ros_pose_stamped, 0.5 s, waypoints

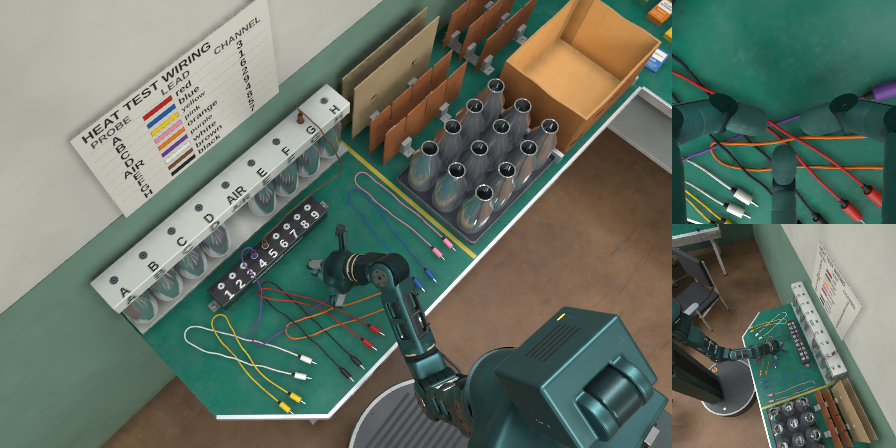R 488 -98 61, 24 11 -96, -93 -26 -26, 26, tips 0 -22 136, 18 11 137, -18 10 136. Base. Camera 190 252 1505, 24 -30 -92, -77 -64 1
pose: {position: {x: 0.4877, y: -0.0977, z: 0.0613}, orientation: {x: -0.791, y: 0.597, z: -0.061, w: 0.118}}
gripper: {position: 0.0259}
thumb: {thumb_x: 0.0000, thumb_y: -0.0215, thumb_z: 0.1364}
index: {index_x: 0.0184, index_y: 0.0106, index_z: 0.1365}
middle: {middle_x: -0.0182, middle_y: 0.0105, middle_z: 0.1365}
base: {forward: 0.0000, left: 0.0000, turn_left: 0.000}

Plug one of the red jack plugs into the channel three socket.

pose: {position: {x: 0.3904, y: -0.0914, z: 0.0546}, orientation: {x: -0.759, y: 0.631, z: 0.115, w: -0.111}}
gripper: {position: 0.0263}
index: {index_x: 0.0181, index_y: 0.0110, index_z: 0.1366}
middle: {middle_x: -0.0180, middle_y: 0.0106, middle_z: 0.1365}
base: {forward: 0.0001, left: 0.0000, turn_left: 0.000}
